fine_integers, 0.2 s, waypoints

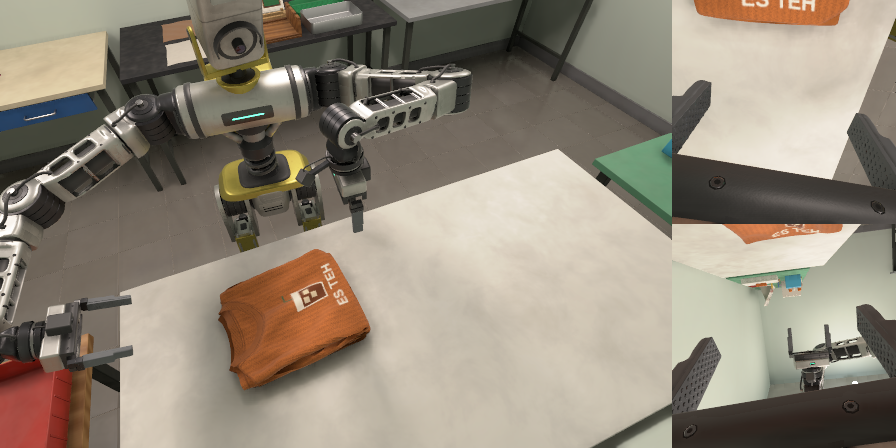R 473 -320 274, -10 93 -35, -98 -14 -10, 110. L 371 165 342, -2 6 -100, -100 1 2, 110. Base. Camera 862 19 912, -61 14 -78, 27 96 -4
47286,-32025,27389,-16116,13012,10211,10955,37081,16472,34232,-21886,22182,862,11000,0,0,0

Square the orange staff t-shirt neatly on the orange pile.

47317,-31984,27326,-16014,13171,10264,11000,37371,16217,35162,-21125,22551,1053,11000,-52,1,-1
